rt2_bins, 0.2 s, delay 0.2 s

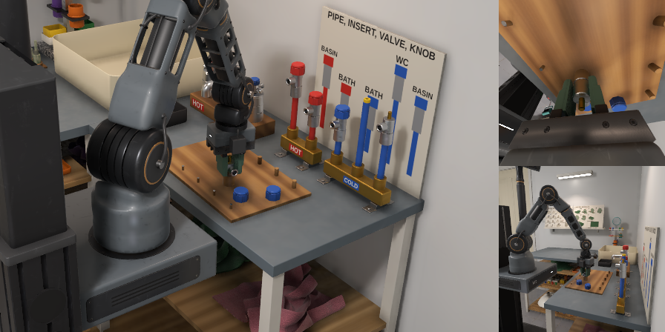R 404 158 814, 0 0 -100, 97 -24 0, 24. Base. Camera -546 -1057 1667, 56 67 -48, 79 -62 5

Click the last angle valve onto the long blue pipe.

0 141 119 148 128 128 112 220 128 128 128
